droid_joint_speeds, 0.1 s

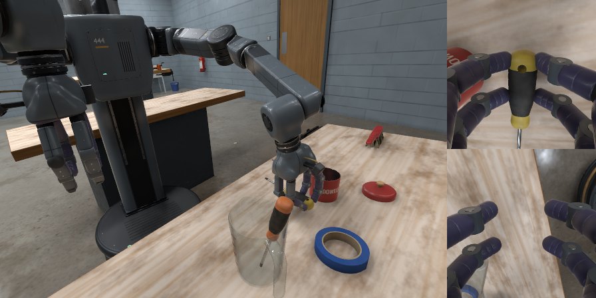R joints 95 48 -95 82 -87 89 38, 662 -210 265, 0 0 -100, -100 7 0, 48, tips 22 -33 176, 22 33 176, -22 33 176, -22 -34 176. L joints 86 18 -123 35 -81 67 -77, 807 272 53, 9 27 -96, -9 -96 -28, 19, tips 22 20 175, 22 -18 174, -22 -22 175, -22 23 175. Torso joints 528. Camera 1136 -190 454, -78 49 -40, 56 82 -8

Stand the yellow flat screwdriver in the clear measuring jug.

[0.01, -0.02, 0.00, -0.02, 0.01, 0.02, 0.00, 0.69, 0.000, 0.000, 0.000, 0.000, 0.000, 0.000, 0.000, 0.000, 0.000, 0.000, 0.000, 0.000, 0.46, 0.53, 0.22, 0.98, -0.38, -0.09, 0.30, 0.97, 0.000, 0.000, 0.000, 0.000, 0.000, 0.000, 0.000, 0.000, 0.000, 0.000, 0.000, 0.000, -0.010]
